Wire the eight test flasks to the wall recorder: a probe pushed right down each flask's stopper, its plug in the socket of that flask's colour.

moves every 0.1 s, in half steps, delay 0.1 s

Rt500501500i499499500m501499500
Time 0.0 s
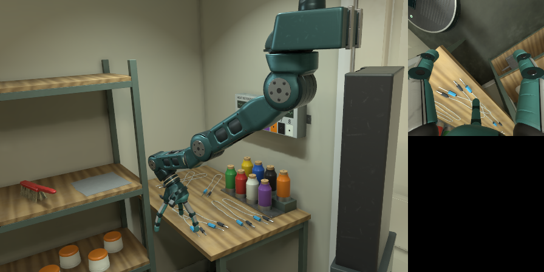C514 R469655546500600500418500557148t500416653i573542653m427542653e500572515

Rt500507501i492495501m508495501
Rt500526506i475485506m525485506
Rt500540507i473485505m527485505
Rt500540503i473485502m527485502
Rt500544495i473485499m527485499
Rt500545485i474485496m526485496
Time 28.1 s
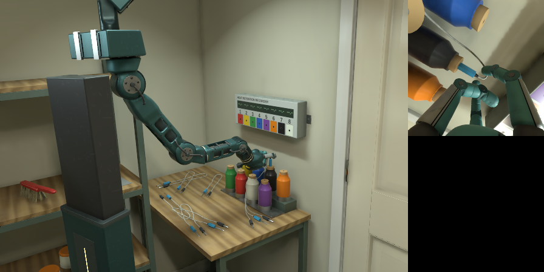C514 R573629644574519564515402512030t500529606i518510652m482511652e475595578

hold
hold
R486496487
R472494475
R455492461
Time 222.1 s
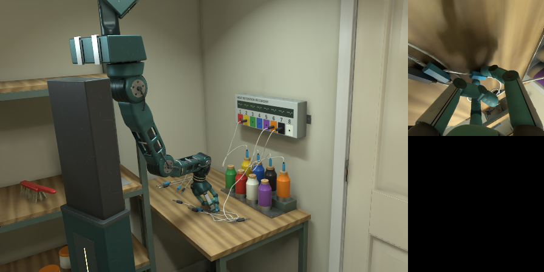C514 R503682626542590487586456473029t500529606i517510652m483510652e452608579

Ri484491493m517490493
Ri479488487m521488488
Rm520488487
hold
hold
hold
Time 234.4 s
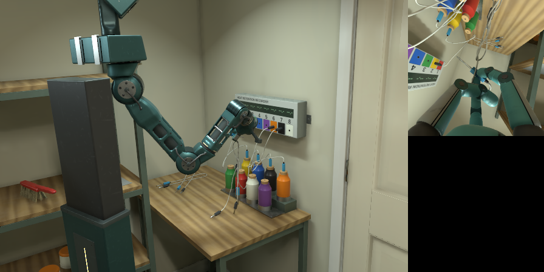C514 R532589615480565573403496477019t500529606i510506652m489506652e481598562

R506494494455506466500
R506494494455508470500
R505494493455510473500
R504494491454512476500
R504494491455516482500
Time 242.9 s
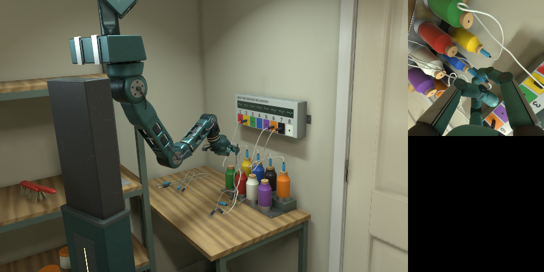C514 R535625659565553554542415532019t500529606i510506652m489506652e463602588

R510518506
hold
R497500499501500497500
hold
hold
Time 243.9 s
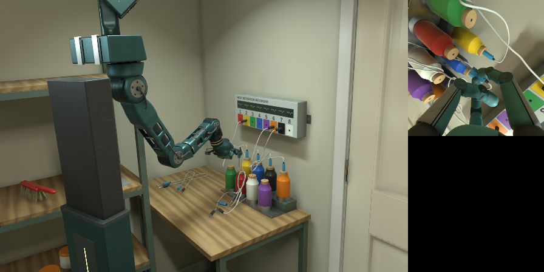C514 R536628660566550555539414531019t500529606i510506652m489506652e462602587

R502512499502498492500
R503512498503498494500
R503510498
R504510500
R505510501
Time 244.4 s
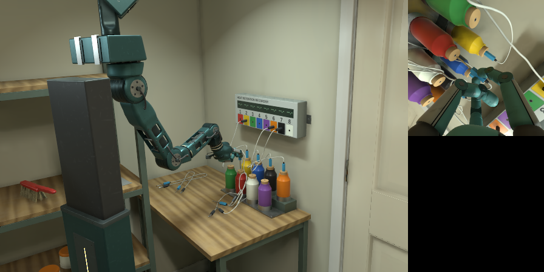C514 R537631660568546557535411530019t500529606i510506652m489506652e461603585

R505510501
R503510501
R500510500
R500510500
R500512500
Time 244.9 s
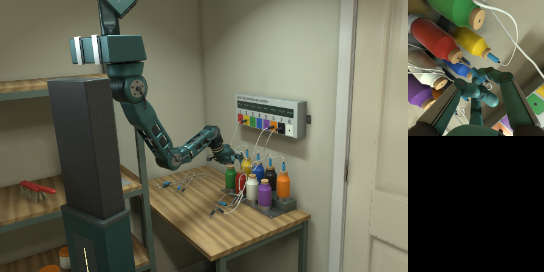C514 R538634660568546557535411530019t500529606i510506652m489506652e461603585

R499512498
R499512498
R500512500
R500512500
hold
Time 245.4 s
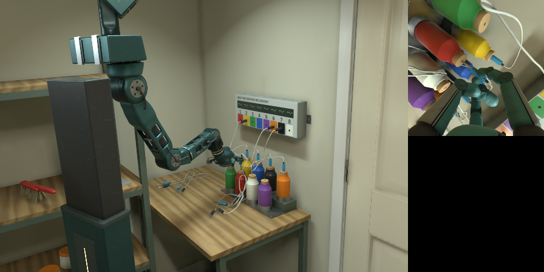C514 R538637660568546557535411530019t500529606i510506652m489506652e460604585

hold
hold
Ri492495495m508495495
Ri512507499m488507499
Ri511506498m489506498
Ri511506498m489506498
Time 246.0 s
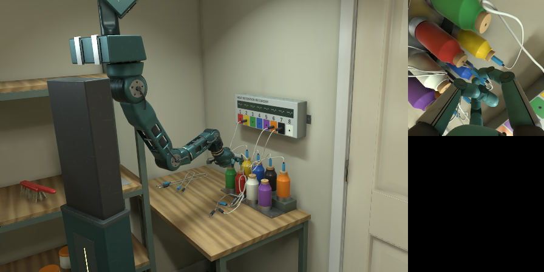C514 R538637660568546557535411530028t500529606i516509650m483510650e460604585

Ri505503501m496502501
Ri499499502m501499502
Ri497498503m504498503
Ri496498501
hold
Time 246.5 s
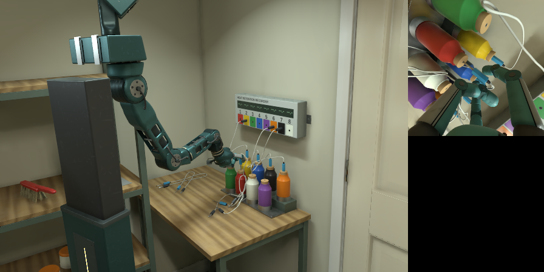C514 R538637660568546557535411530032t500529606i519511652m481511653e460604585

hold
R500490500
R501480502
R501474502
R501476502
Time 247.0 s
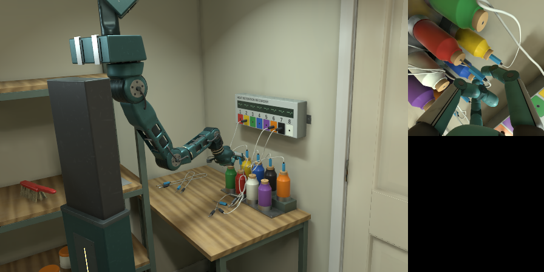C514 R538634660568546557535411530030t500529606i518510652m482510653e461603585

R505478504
R506482506
R505490504
hold
hold
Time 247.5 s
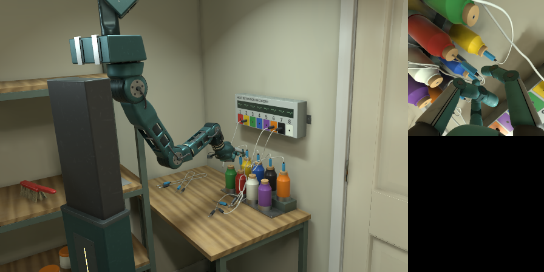C514 R539630661568546557535411530030t500529606i518510652m483510653e462602586

hold
Ri491495500m509495500
Ri483490494m518490493
Ri483490493
hold
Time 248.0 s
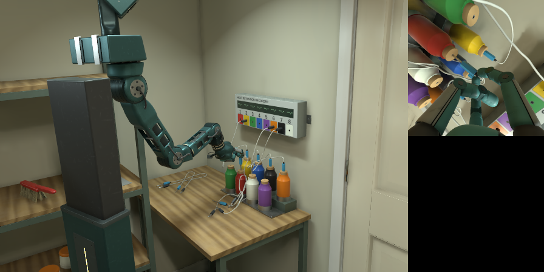C514 R539630661568546557535411530016t500529606i508505651m492505651e462602586

Ri483490489m517490489
Ri481489487m519489487
hold
Rm518490487
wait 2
R500512500
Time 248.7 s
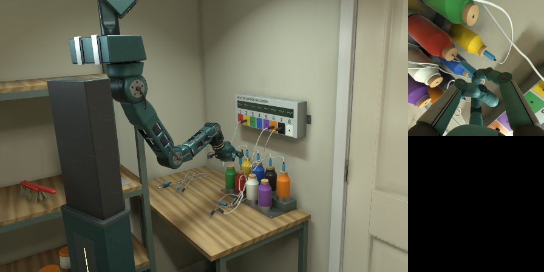C514 R539630661568546557535411530014t500529606i508504650m493504651e462602586

R500522500
R499530498
R499536498
R498538501
R497544499497500502500
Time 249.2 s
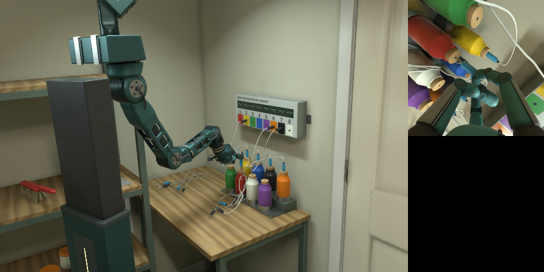C514 R539633661569544558533410529014t500529606i507504650m493504650e461603586

R498552501
R501558502
R504548502
R501550502
R501540502
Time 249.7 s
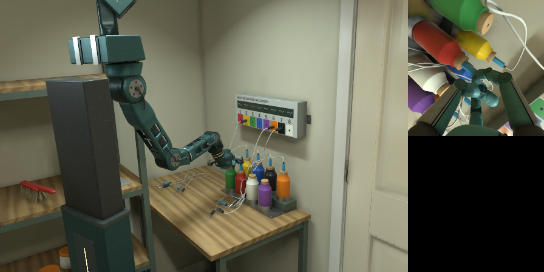C514 R539639661569543558532410528014t500529606i507504650m492505650e460603585

hold
hold
R501516502
R501498502
R502494503
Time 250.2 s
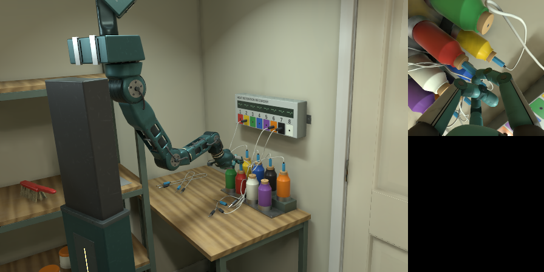C514 R539639661568545557534411530014t500529606i507504650m492504650e461604585

hold
hold
R501500502
hold
hold
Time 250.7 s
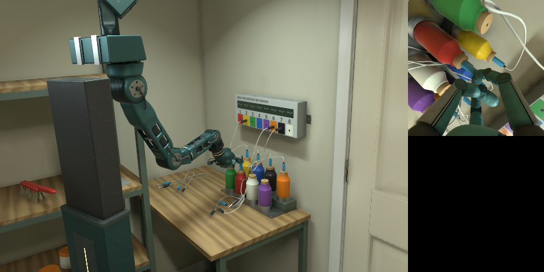C514 R539638661568546557535411530012t500529606i506503650m494504650e461603585

Ri512507500m488507500
Ri511506499m489506499
Ri511506499m489506499
Ri510506502m489506502
Ri504502503m496502503
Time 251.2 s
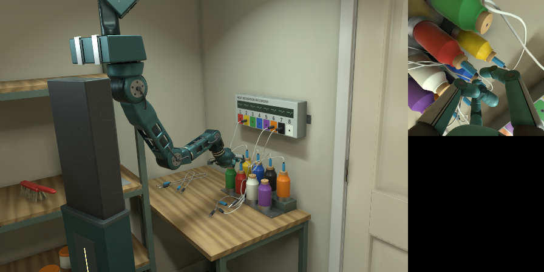C514 R539638661568546557535411531029t500529606i517510649m483510649e461603586

Ri501500504m500500504
Rt500500499i498499502
Ri498499501
Rt500500501
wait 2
R487492489
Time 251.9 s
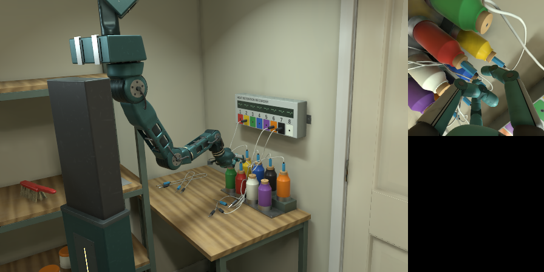C514 R539638661568546557535411531030t500529607i517510652m482510653e461603586

R473482476
R466478469501504506500
R466478469504512516500
R473488476506526531500
R484498484507538544500
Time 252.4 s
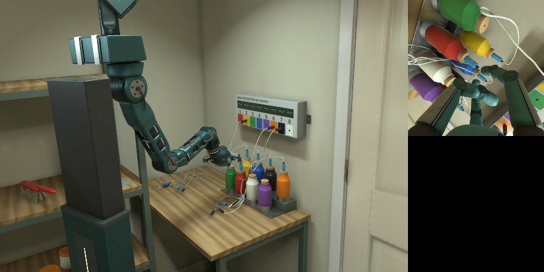C514 R532634654568550554544414526030t500529607i517510652m482510653e457606582

R490506487505542550500
R492512486504542551500
R492516482502544552500
R491518480502544552500
R490520478499542551500
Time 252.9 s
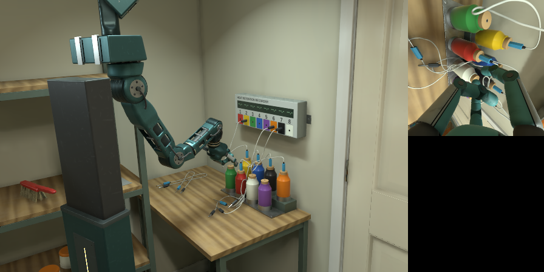C514 R528637649555577532582443497030t500529607i517510652m482510653e466600587

R490522478498542552500
R492524477498544552500
R492524477498544552500
R491522475498544552500
R491520475499544551500
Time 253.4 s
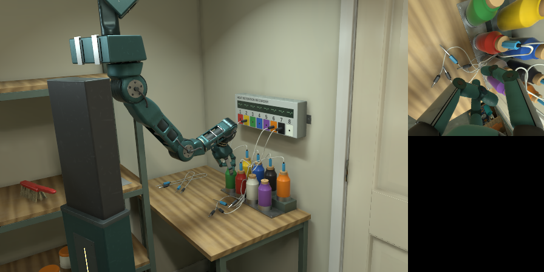C514 R524644643521597514591486461030t500529607i517510652m482510653e477594588

R490516478499540547500
R491514480499534538500
R491510484498524529500
R494508490499518519500
R497504495499510510500
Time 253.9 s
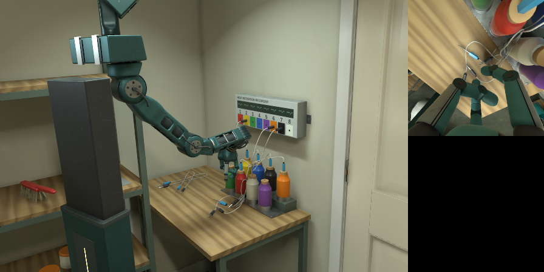C514 R521648638489599512574516435030t500529607i517510652m482510653e484590586

hold
hold
hold
R500504500
R500516500e500516500
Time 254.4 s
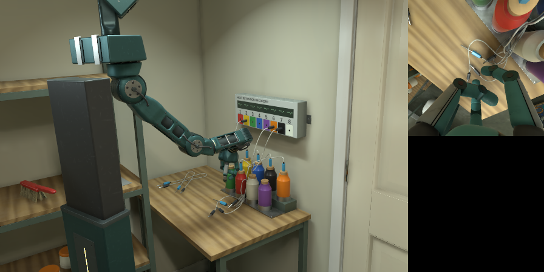C514 R521648637487598512572517433030t500529607i517510652m482510653e484590585

R500532500e500534500
R500546500e500544500
R501554502e503542501
R501550502e503542501
R500544500e500542500
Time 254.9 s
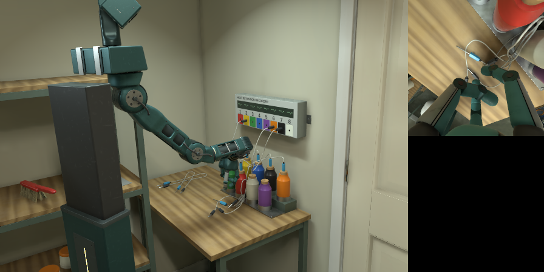C514 R521660637487598511572517433030t500529607i517510652m482510653e484600586

R500538500e499542498
R500536500e499542498
R500526500e499542498
R500512500
hold
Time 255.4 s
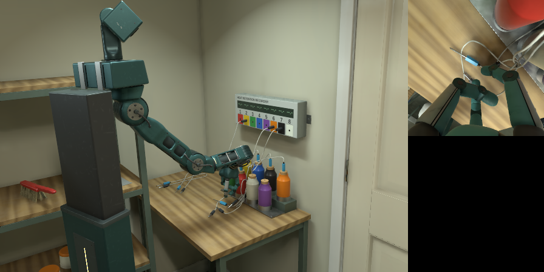C514 R521668637487598512572517433030t500529607i517510652m482510653e484610586

hold
hold
hold
R500512500
R499522498
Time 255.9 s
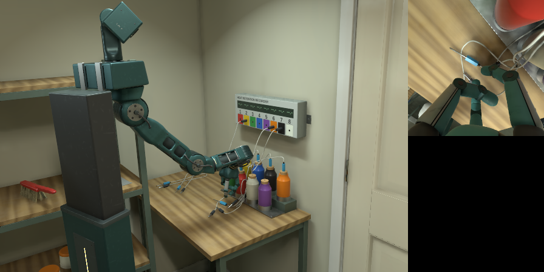C514 R521669637487598512572517433030t500529607i517510652m482510653e484610586

R499518498
hold
hold
hold
hold
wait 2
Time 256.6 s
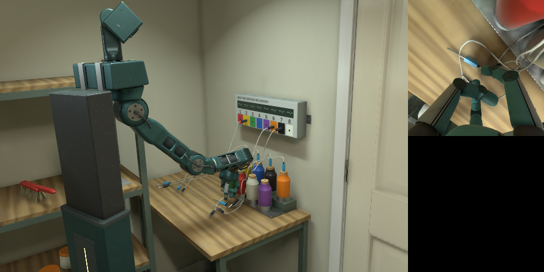C514 R521671637487598512572517433030t500529607i517510652m482510653e484610586

hold
hold
hold
hold
hold
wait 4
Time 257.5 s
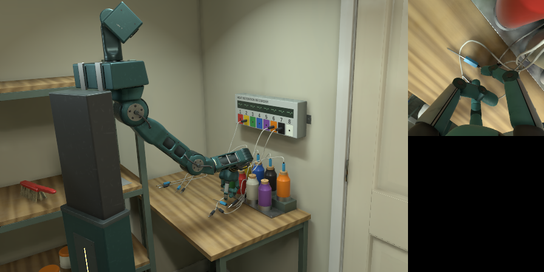C514 R521671637487598512572517433030t500529607i517510652m483510653e484610586

R490520510
R480538518502498499500
R482542517
R488534511
R496524505
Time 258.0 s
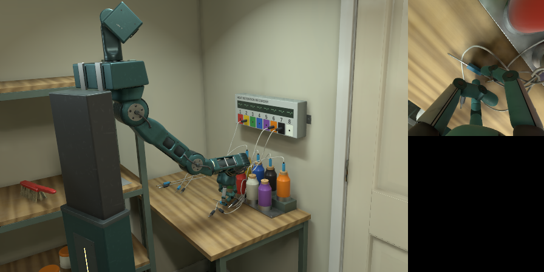C514 R517679640487598512573518434030t500529607i517510652m482510653e483610587

R498516501
hold
hold
hold
R500500500
Ri492495500m509495500
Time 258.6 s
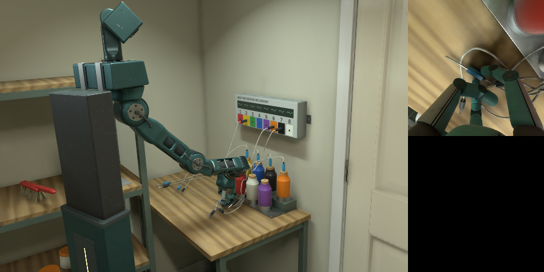C514 R517681641487598512573518434030t500529607i517510652m482510653e483609588

Ri482490493m518490493
hold
Ri479488487m522487486
Ri478487485m522487485
hold
